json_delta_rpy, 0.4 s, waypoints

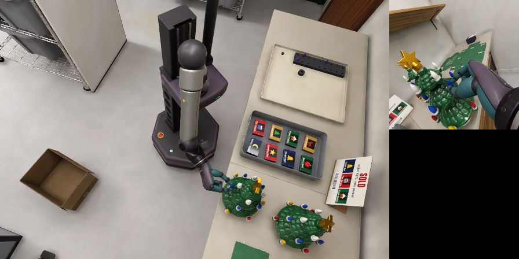R 569 -190 1019, 73 60 -32, 66 -75 10, 2, tips 17 34 124, 16 57 126, 6 45 63, -10 43 56, -22 42 50. Base. Camera 610 -442 1953, -31 27 -91, 57 82 5

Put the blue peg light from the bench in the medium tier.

{"arm": {"position": {"x": 0.6, "y": 1.2, "z": -2.6}, "rotation": {"roll": -0.2, "pitch": -0.4, "yaw": 0.0}, "grip": 0.00, "thumb": {"thumb_x": 0.6, "thumb_y": 14.9, "thumb_z": -5.0}, "index": {"index_x": 2.6, "index_y": -13.8, "index_z": -5.1}, "middle": {"middle_x": 0.0, "middle_y": -0.4, "middle_z": 0.4}, "ring": {"ring_x": -0.2, "ring_y": -0.6, "ring_z": -0.1}, "little": {"little_x": 0.4, "little_y": 0.0, "little_z": -0.1}}, "base": {"forward": -0.1, "left": -0.1, "turn_left": 0.0}}
